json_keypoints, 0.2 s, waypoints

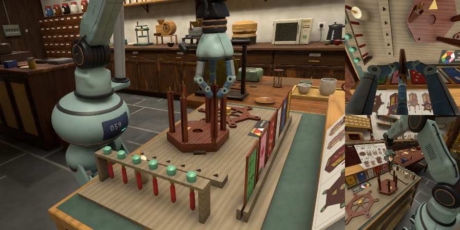R 548 -85 1035, 0 0 -100, 51 86 0, 14, tips 0 -14 146, 14 8 146, -13 7 146. Base. Camera 802 -658 1212, -53 77 -36, 84 54 -6
{"arm": {"points": [547.7, -85.0, 1154.8, 539.0, -100.2, 1034.8, 556.5, -70.7, 1034.7], "thumb": [0.0, -14.1, 145.6], "index": [14.2, 8.2, 146.1], "middle": [-13.4, 6.9, 146.2]}, "base": [0.0, 0.0, 0.000]}

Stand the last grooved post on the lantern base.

{"arm": {"points": [536.9, -61.6, 1154.8, 532.8, -71.1, 1034.8, 540.1, -52.1, 1034.8], "thumb": [0.0, 3.8, 135.6], "index": [-10.2, -5.9, 128.8], "middle": [12.3, -6.1, 128.4]}}
